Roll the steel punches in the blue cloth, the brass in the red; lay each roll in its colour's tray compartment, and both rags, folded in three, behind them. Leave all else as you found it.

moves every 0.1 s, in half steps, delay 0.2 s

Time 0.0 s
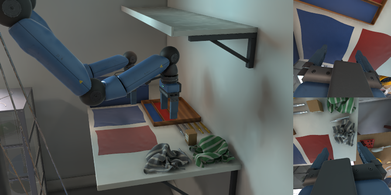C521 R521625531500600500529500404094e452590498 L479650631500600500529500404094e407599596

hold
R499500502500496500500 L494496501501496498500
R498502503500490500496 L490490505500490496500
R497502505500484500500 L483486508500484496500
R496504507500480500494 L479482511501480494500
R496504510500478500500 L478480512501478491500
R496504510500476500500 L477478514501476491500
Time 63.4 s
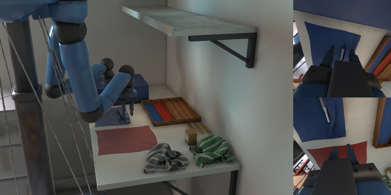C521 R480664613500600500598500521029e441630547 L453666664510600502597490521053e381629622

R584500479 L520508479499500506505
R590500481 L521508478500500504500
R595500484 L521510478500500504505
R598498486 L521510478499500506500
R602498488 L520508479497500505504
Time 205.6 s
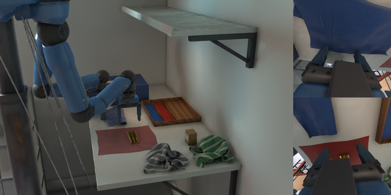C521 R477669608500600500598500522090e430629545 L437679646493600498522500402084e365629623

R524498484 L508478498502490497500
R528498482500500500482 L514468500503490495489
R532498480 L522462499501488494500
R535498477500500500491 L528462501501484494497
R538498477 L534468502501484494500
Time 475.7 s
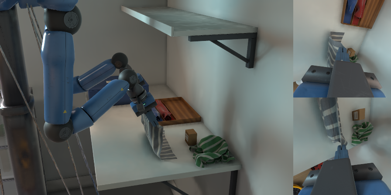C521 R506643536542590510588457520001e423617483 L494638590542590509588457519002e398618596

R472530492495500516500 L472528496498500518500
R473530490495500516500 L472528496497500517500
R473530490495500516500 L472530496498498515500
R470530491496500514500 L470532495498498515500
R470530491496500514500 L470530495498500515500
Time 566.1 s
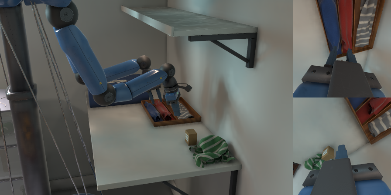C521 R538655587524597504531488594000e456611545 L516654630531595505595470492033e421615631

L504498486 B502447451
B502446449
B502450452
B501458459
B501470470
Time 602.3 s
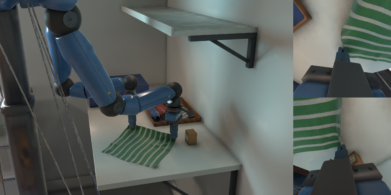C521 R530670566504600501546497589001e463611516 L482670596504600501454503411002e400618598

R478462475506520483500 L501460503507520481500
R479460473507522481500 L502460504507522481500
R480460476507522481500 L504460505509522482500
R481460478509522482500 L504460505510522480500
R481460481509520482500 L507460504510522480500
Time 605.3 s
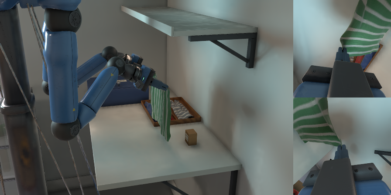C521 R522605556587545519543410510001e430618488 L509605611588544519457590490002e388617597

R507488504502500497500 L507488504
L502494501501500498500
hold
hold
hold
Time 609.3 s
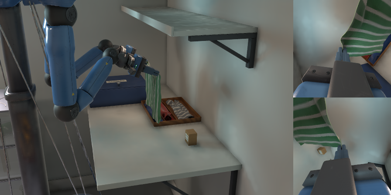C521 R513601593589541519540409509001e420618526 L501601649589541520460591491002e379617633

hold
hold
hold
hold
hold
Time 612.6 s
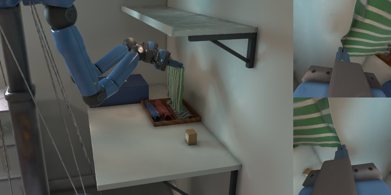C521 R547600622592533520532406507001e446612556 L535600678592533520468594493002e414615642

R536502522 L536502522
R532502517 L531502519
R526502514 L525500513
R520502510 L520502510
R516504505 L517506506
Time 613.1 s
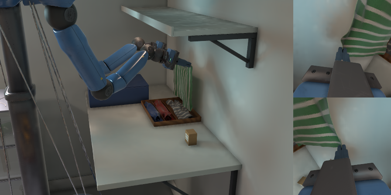C521 R558601629592533520532406507001e453608562 L546601685592533520468594493002e423612645

R516506505 L516508505
R514510504501500503500 L514508504499500502500
R511512505 L511510505500500504500
R511510505499500502500 L510510504
R508508503499500502500 L508508503499500502500
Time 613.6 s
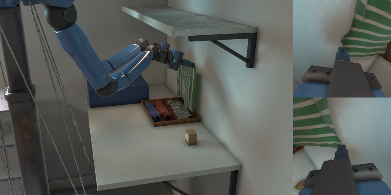C521 R562603630592534520534406507001e455606563 L550603687592535520466594493002e426611647

R506506501 L506506501499500502500
R502504501499500502500
R500500500 L500500500
hold
hold
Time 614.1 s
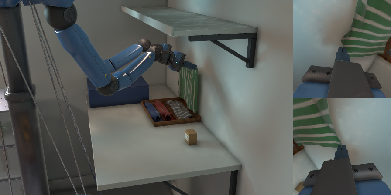C521 R564605631591536520535407508001e456605564 L551605687591536520465593492002e428610647

hold
hold
R498498499
hold
R500498500
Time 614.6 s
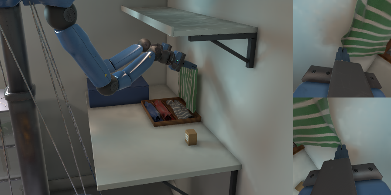C521 R564605631591536520535407508001e456605564 L551605687591536520465593492002e428610647

hold
hold
hold
hold
hold
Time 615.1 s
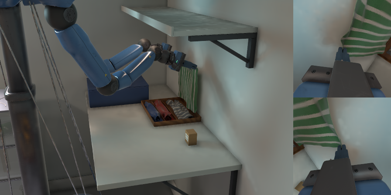C521 R564604631591536520535407508001e457605564 L551605687591536520465593492002e428610647

hold
hold
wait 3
R497506501 L498506499499500502500
R496514500501500503500 L498514499
R496518500500500504500 L497520501500500504500
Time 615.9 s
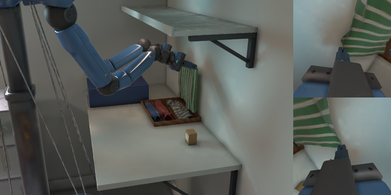C521 R564604631591536520535407508001e456605564 L551605687591536520465593492002e428610647

R497520498500500504500 L496522500500500504500
R497522498500500504500 L494522499500500504500
R494522499499500506500 L494522499500500504500
R488520497499500506500 L489518498499500506500
R482518496499500506500 L483516497499500506500
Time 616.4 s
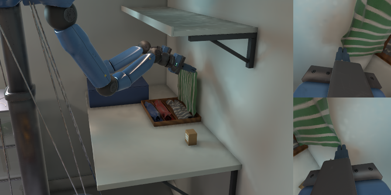C521 R562611631589540519540409508001e456606563 L550611687589540520461592492002e427611647

R475516494499500506500 L475516494499500506500
R468516494499500506500 L468518491499500506500
R464518494499500506500 L463516491499500506500
R462518493499500506500 L462516493500500507500
R465516492499500506500 L467518493499500509500
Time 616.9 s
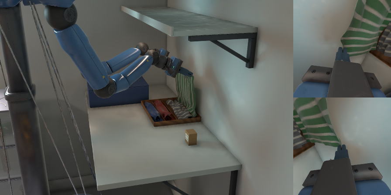C521 R555616630587546519545411510001e452608561 L543616685587546519455589490002e421613645

R469516493499500506500 L469518493497500508500
R474520493499500509500 L473518495499500506500
R477520495499500509500 L474520496497500508500
R477520495497500508500 L477520495497500508500
R477522495497500508500 L479520496499500509500
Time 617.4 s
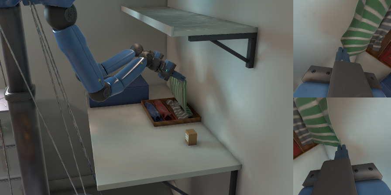C521 R548620628584551519550414511001e448610558 L535621684584551519450586489002e416615643

R479520496499500509500 L479520496499500509500
R483518497499500509500 L482520496497500508500
R486516496499500506500 L486516496499500506500
R489512498498500503500 L489512498500500504500
R493506500
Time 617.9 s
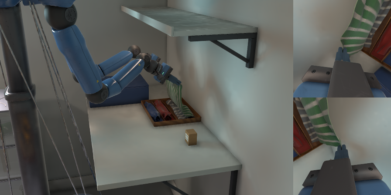C521 R542626627580558518556418512001e446612556 L530626683580558518444582487002e413616642

hold
hold
hold
hold
hold
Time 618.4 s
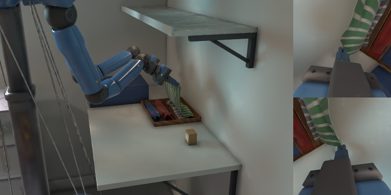C521 R541627626579559517557419513001e445612556 L529627683579559517443581487002e412616642

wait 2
R506508501501500503500 L504508500499500502500
R513516501500500504500 L512516503500500504500
R518520502500500504500 L518522504500500504500
R521522504500500504500 L521522504500500504500
R525520506500500504500 L526520504500500504500
R529518506500500504500 L527516505500500504500
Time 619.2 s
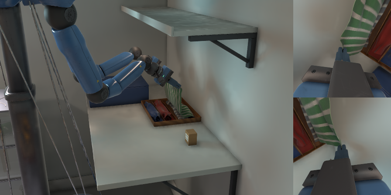C521 R544631627578561517559421513001e448611558 L532631683577561517440579487002e416615643

R531516507500500504500 L532514506498500503500
R535514508500500504500 L535516508498500503500
R535514508 L535516508
R533516507499500502500 L533516507501500503500
R532518506 L532516506
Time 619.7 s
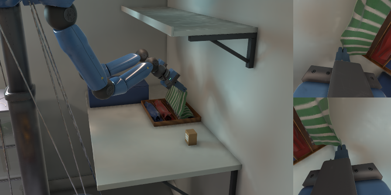C521 R553636629575564517562423513001e454607562 L541636685575564516438577486002e424612646

R530518505 L529518506
R527520505 L529520506
R526520507 L527520505
R526522507 L525520506
R525518506 L525518506
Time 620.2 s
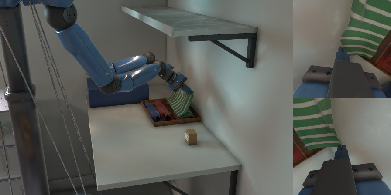C521 R561641631575564516563423513001e461602566 L549641687575564517437576486002e432608648

R520514503 L518516504
R513512501 L512510503
R506506501 L506506501
hold
hold
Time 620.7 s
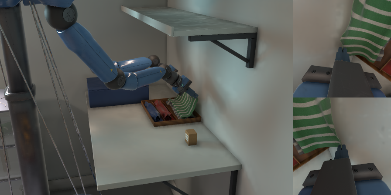C521 R567646632575564516563423513001e465599568 L555646688575564517437576486002e436606650

L498498499
hold
R500502500 L500500500
R500506500499500502500 L500506500
R500512500 L502512501
R500518500501500503500 L502518501499500502500
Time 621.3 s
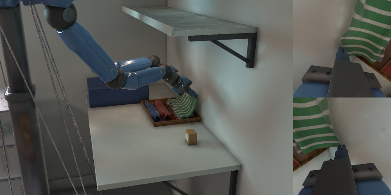C521 R567646632575564516563423514001e465599569 L555647688575564517437576486002e436606650

R503520499 L503520499
R503520499499500502500 L501522498499500502500
R502522501498500503500 L500522500500500504500
R500524500500500504500 L500524500
R498524499 L500524500500500504500
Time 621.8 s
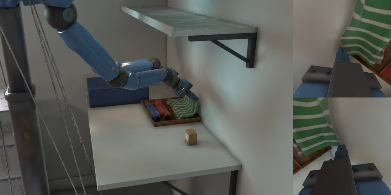C521 R568652632573566516564425514001e467597570 L555652688573566516435575486002e438605651

R494526499500500504500 L494526499500500504500
R489526498499500506500 L488526497499500506500
R483526497497500508500 L482528496499500506500
R477524495499500509500 L479522496497500508500
R475520494499500509500 L477518495497500508500
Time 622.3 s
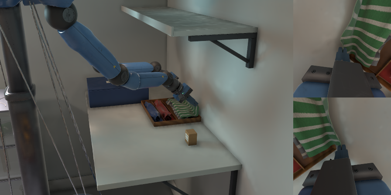C521 R566659632570570515568428515001e468595571 L553660688570569516432572485002e438604651

R474514496497500508500 L475514494499500509500
R474512496498500511500 L473514495498500511500
R473512495498498511500 L473512495498500511500
R475510494498500511500 L474508496497500512500
R475510494497500512500 L475508494497500512500
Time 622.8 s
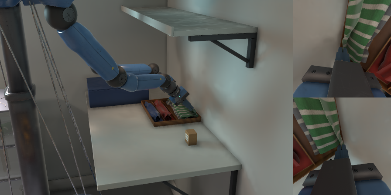C521 R559664630564576514574435516001e465598569 L546664687564576514426566484002e435606650

R475508494496500514500 L475508494496500514500
R475508494497500517500 L475510494497500517500
R477506495496500518500 L477506495497500517500
R479504496497500517500 L479504496497500517500
R482504496498500515500 L482504496498500515500
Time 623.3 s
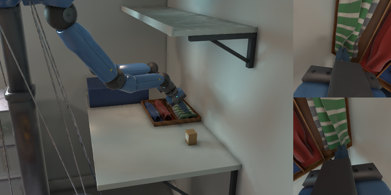C521 R552666629553584512582446518001e464599568 L540666685553584512418554482002e435607650

R486504496498500511500 L486504496497500512500
R494500499499500506500
hold
hold
R500504500501500498500 L500502500501500498500
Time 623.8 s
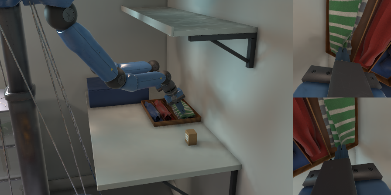C521 R549667628545588510586453519001e465598569 L537667684546588510414547481002e436606650

R498508499500500496500 L498506499502500497500
R497508498500500496500 L496508500500500496500
R496506500500500496510 L497506501501500494510
R497502501500500496508 L497504501500500496507
R497500501500500496517 L498500499499500497516
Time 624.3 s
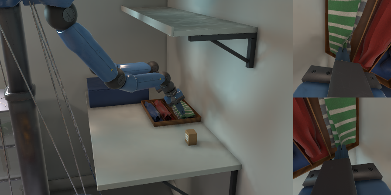C521 R549668628548587511585451518001e464600568 L537668684548587511415549481002e434607649

L498498499501500498500
R498500499501500498509 L497500498501500498517
R497498498 L497498498
R495496497 L496494500
R494490499 L493490500
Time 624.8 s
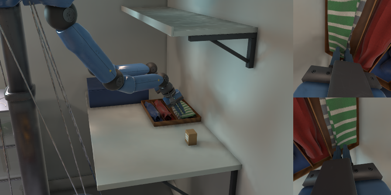C521 R548669628550586511584448518009e462601567 L536669684550586511416551482019e432608649

R492486497 L489488498
R489482498 L489484498
R488480497 L488480497500500500503
R486476496 L486476496
R485474498 L486474496
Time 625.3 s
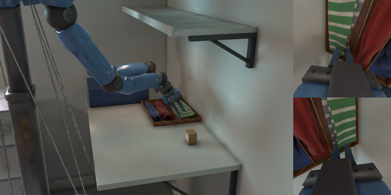C521 R546665628550586511584448518020e460603565 L534666684550586511416552482019e429609648

R483474497 L483472497
R480472494500500500505 L480472494500500500506
R475470491 L475472491
R470470484499500502508 L471468489499500502503
R467468474 L464468482500500504500
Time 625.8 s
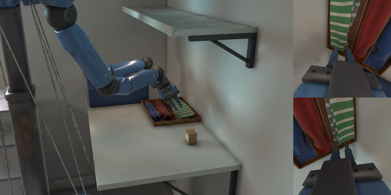C521 R541658626550586511584448518020e455607562 L529658682550586511416552482025e424612646

R463468465500500504504 L461468476500500504503
R460472458 L457472471
R459478453500500504503 L454476469499500502504
R452484449498500503500 L449482465500500504500
R449488447498500503503 L445488463500500504503
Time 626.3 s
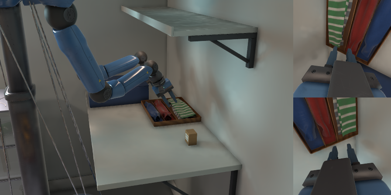C521 R530649616547587511585451519035e447612553 L517649676548587511415549481035e415615642

R442490445 L438490463
R437490446499502502504 L433490463499500502503
R435492450499502502500 L433492463498500503500
R440494453498500503503 L437494468498500503503
R452496460 L448496474
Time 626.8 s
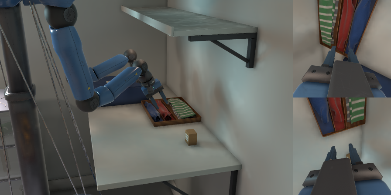C521 R515646603546588510586453519042e434617540 L502647666546588510414547481041e400618636

R465498473 L462498481
R481500486 L480500490
L495500497
hold
R502500501502500501500
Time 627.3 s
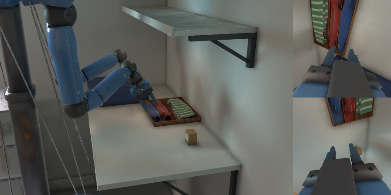C521 R505646595545589510587454519045e427618534 L491646661545589510413546481044e392618633

hold
R500498500500500500500
hold
hold
hold
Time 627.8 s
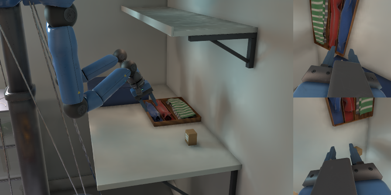C521 R506646595544589510587454519045e427618534 L491646661545589510413546481044e392618633

hold
hold
hold
hold
hold
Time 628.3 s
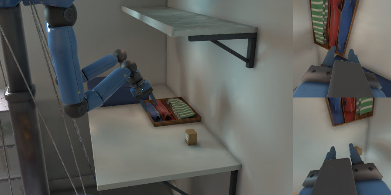C521 R506646595544589510587454519045e427618534 L491646661545589510413546481044e392618633

hold
hold
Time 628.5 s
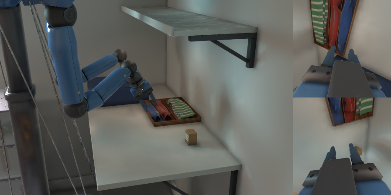C521 R506646595544589510587454519045e427618534 L491646661545589510413546481044e392618633

hold
hold
hold
hold
hold
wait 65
done
